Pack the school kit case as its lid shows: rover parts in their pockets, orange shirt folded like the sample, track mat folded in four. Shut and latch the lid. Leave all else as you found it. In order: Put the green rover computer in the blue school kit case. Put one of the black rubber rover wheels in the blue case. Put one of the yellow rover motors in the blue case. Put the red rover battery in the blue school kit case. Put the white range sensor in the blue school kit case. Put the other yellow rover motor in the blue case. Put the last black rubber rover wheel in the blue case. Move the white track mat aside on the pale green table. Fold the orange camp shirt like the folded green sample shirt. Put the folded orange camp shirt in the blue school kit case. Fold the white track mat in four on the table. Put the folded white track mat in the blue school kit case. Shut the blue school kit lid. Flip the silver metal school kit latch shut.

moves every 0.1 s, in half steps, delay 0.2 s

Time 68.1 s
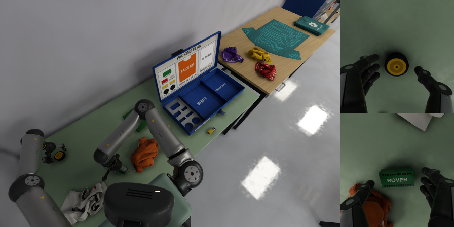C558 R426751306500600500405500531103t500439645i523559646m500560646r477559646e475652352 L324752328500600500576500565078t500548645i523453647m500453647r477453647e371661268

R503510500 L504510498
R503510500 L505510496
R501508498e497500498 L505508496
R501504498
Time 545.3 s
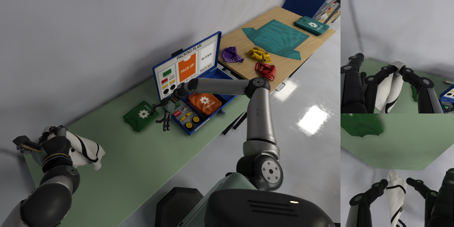C558 R485696367432560459560515422040t500470645i523601630m500528647r477601631e600625363 L406619305438537569569483570000t500510645i523422645m500493646r477422645e417589190

hold
hold
hold
hold
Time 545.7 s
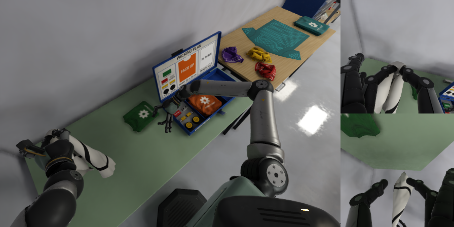C558 R486696367432560459560515422040t500470645i523601630m500528647r477601631e602625361 L406619305438538569569483571000t500510645i523422645m500493646r477422645e419589189

hold
hold
hold
hold
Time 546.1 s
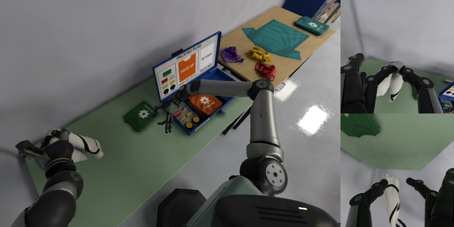C558 R486696366432560459560515422040t500470645i523601630m500528647r477601631e602625361 L407619304438537569569483570000t500510645i523422645m500493646r477422645e419589188

hold
hold
hold
hold
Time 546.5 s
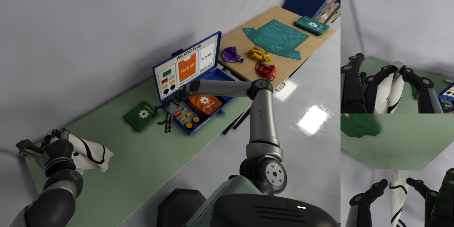C558 R486696367432560459560515422040t500470645i523601630m500528647r477601631e602625361 L406619305438537569569483571000t500510645i523422645m500493646r477422645e419589188

hold
hold
hold
hold
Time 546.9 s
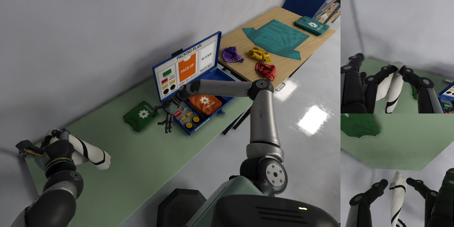C558 R486696367432560459560515422040t500470645i523601630m500528647r477601631e602625361 L407619304438537569569483571000t500510645i523422645m500493646r477422645e419589188

hold
hold
hold
hold
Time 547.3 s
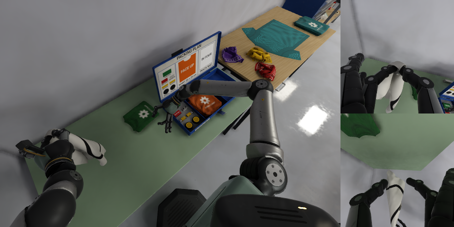C558 R486696366432560459560515422040t500470645i523601630m500528647r477601631e602625361 L407619304438537569569483571000t500510645i523422645m500493646r477422645e419589188

hold
hold
hold
hold
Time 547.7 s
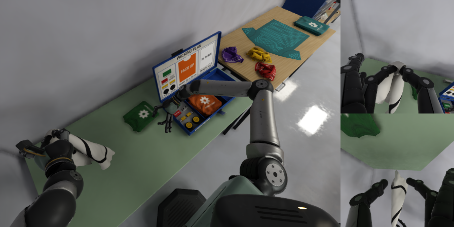C558 R486696367432560459560515422040t500470645i523601630m500528647r477601631e602625361 L407619304438537569569483571000t500510645i523422645m500493646r477422645e419589188

hold
hold
hold
hold
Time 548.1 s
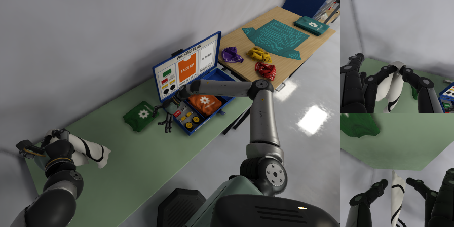C558 R486696367432560459560515422040t500470645i523601630m500528647r477601631e602625361 L407619304438537569569483571000t500510645i523422645m500493646r477422645e419589188

hold
hold
hold
hold
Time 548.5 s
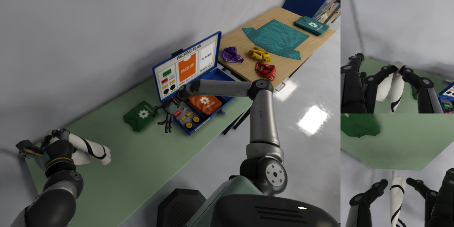C558 R486696367432560459560515422040t500470645i523601630m500528647r477601631e602625361 L407619304438537569569483571000t500510645i523422645m500493646r477422645e419589188

hold
hold
hold
hold
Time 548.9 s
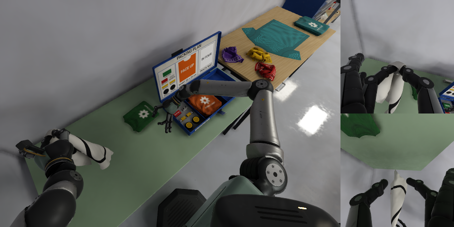C558 R486696367432560459560515422040t500470645i523601630m500528647r477601631e602625361 L407619304438537569569483571000t500510645i523422645m500493646r477422645e419589188

hold
hold
hold
hold
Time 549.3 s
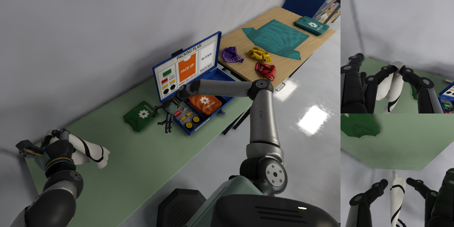C558 R486696367432560459560515422040t500470645i523601630m500528647r477601631e602625361 L407619304438537569569483571000t500510645i523422645m500493646r477422645e419589188

hold
hold
hold
hold
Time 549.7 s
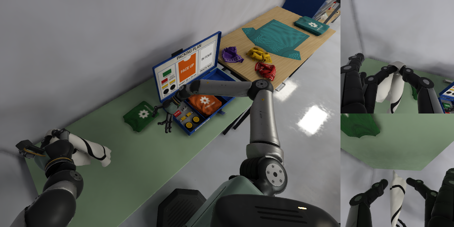C558 R486696367432560459560515422040t500470645i523601630m500528647r477601631e602625361 L407619304438537569569483571000t500510645i523422645m500493646r477422645e419589188

hold
hold
hold
hold
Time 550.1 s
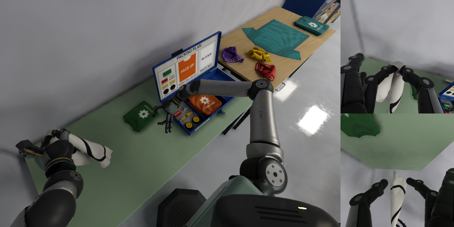C558 R486696367432560459560515422040t500470645i523601630m500528647r477601631e602625361 L407619304438537569569483571000t500510645i523422645m500493646r477422645e419589188

hold
hold
hold
hold
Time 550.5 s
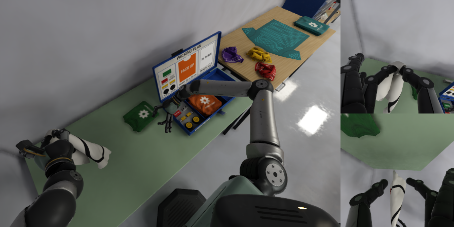C558 R486696367432560459560515422040t500470645i523601630m500528647r477601631e602625361 L407619304438537569569483571000t500510645i523422645m500493646r477422645e419589188

hold
hold
hold
hold
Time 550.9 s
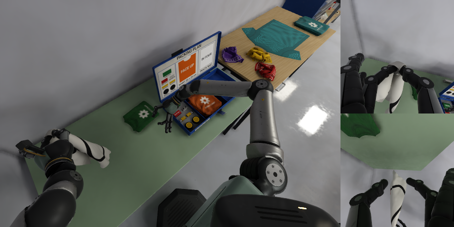C558 R486696367432560459560515422040t500470645i523601630m500528647r477601631e602625361 L407619304438537569569483571000t500510645i523422645m500493646r477422645e419589188

hold
hold
hold
hold
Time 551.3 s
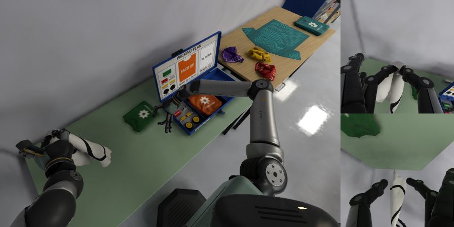C558 R486696367432560459560515422040t500470645i523601630m500528647r477601631e602625361 L407619304438537569569483571000t500510645i523422645m500493646r477422645e419589188

hold
hold
hold
hold
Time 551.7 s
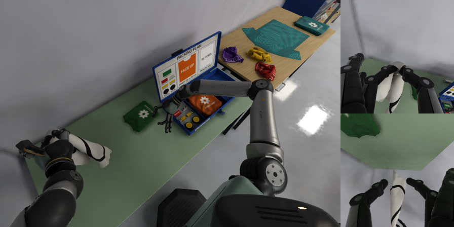C558 R486696367432560459560515422040t500470645i523601630m500528647r477601631e602625361 L407619304438537569569483571000t500510645i523422645m500493646r477422645e419589188

hold
hold
hold
hold
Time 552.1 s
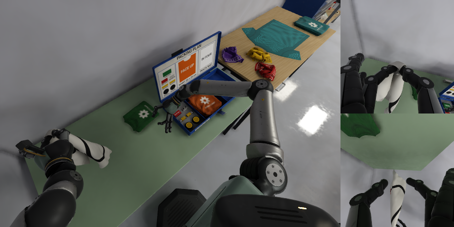C558 R486696367432560459560515422040t500470645i523601630m500528647r477601631e602625361 L407619304438537569569483571000t500510645i523422645m500493646r477422645e419589188

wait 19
R475508476497500500500t500498500m500502500
R448520456t500497500m500504500
R437524447496498502500m500503500
R437522447494498501500
R440522450494498501500
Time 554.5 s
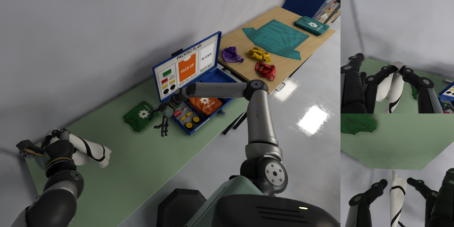C558 R477700359432559457561513422044t500468645i523601630m500530647r477601631e595628363 L407619304438537569569483571000t500510645i523422645m500493646r477422645e419589188

R443522449496500502500
R441522448496500502500e439516504
R443522449494498501500e434518500
R440522450
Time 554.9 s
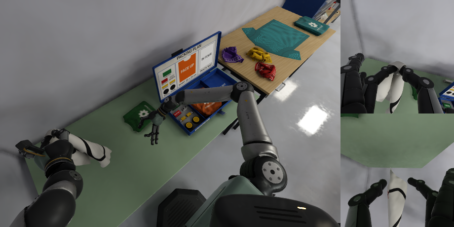C558 R463705348432557454562511422045t500468645i523601630m500531647r477601631e582632364 L407619304438537569569483571000t500510645i523422645m500493646r477422645e419589188

R440522450496500502500
R441522448494500501500
R443522449494500501500
R442522451496498502500
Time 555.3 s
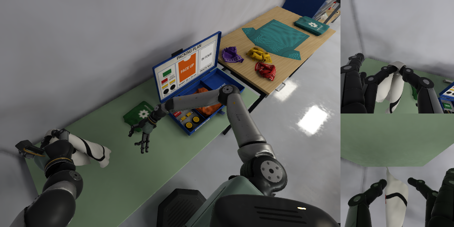C558 R449711337432555451563507422045t500468645i523601630m500531647r477601631e569638363 L406619304438537569569483571000t500510645i523422645m500493646r477422645e419589188

R445522453496498502500
R467512470
hold
hold
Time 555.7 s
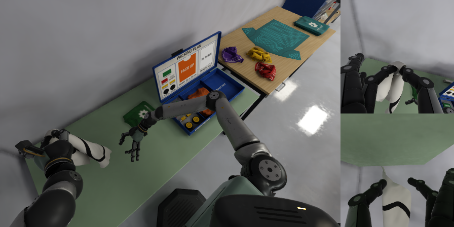C558 R438715328433553448564505423045t500468645i523601630m500531647r477601631e558644360 L406619304438537569569483571000t500510645i523422645m500493646r477422645e419589188

hold
hold
hold
hold
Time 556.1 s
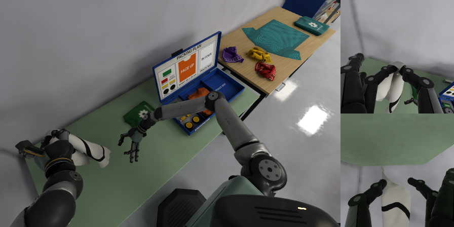C558 R438715328432553448563506423045t500468645i523601630m500531647r477601631e558643360 L407619304438537569569483570000t500510645i523422645m500493646r477422645e419589188

hold
hold
hold
hold
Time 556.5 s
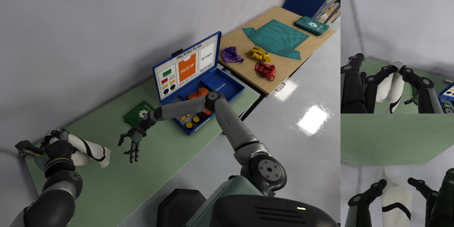C558 R438715328433553448563506423045t500468645i523601630m500531647r477601631e558643360 L406619304438537569569483571000t500510645i523422645m500493646r477422645e419589188

hold
hold
hold
hold
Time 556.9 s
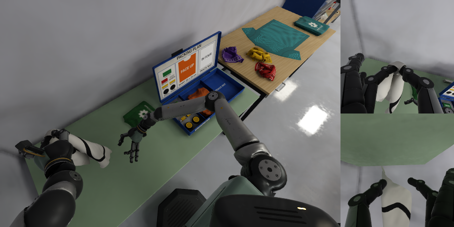C558 R438715329433553448563506423045t500468645i523601630m500531647r477601631e558643360 L406619304438537569569483571000t500510645i523422645m500493646r477422645e419589188

hold
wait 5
R477516507499500502500
R452532517
R443538519499502502500
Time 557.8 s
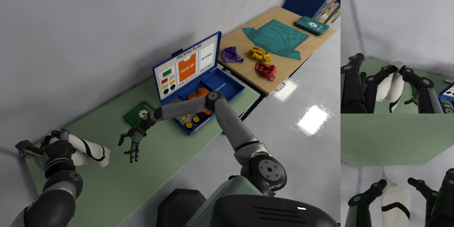C558 R436716329432552448563506423045t500468645i523601630m500531647r477601631e555645359 L407619304438537569569483571000t500510645i523422645m500493646r477422645e419589188

R441536521498502503500
R444536518
R450532517500502503500
R472518511500502503500
